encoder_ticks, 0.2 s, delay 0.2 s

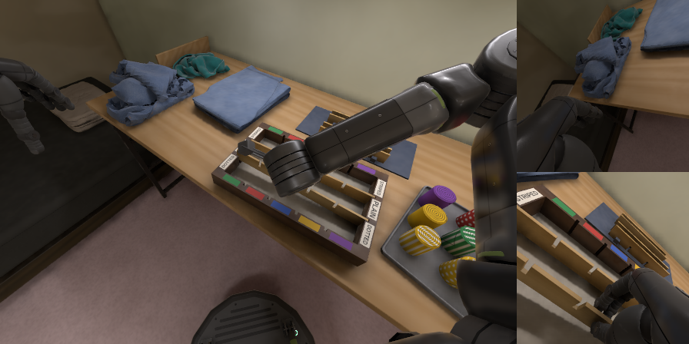R joints 120 33 -117 133 68 -99 141, 413 -181 47, 2 -6 -100, 72 -70 6, 1, tips 15 39 124, 24 54 125, 6 55 125, -10 43 56, -22 42 51. L joints 99 61 -56 113 74 -97 46, 497 285 236, 0 0 -100, -100 0 0, 96, tips 15 12 123, 21 -106 124, 4 -106 125, -13 -107 122, -28 -104 102. Torso joints 182. Base. Head -11 43. Camera 154 -15 467, 59 -14 -79, -19 -98 3
3412,2426,712,3557,2823,916,3658,1,15,39,124,24,54,125,6,55,125,-10,43,56,-22,42,51,3174,2741,1410,3332,2893,947,2569,96,15,12,123,21,-106,124,4,-106,125,-13,-107,122,-28,-104,102,182,0,0,2048,1919,2539

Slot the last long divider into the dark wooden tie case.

3391,2418,691,3548,2801,930,3669,0,20,70,109,20,39,118,5,41,117,-10,43,56,-22,42,51,3164,2743,1406,3333,2888,955,2569,96,15,12,123,21,-106,124,4,-106,125,-13,-107,122,-28,-104,102,187,0,0,2048,1920,2539
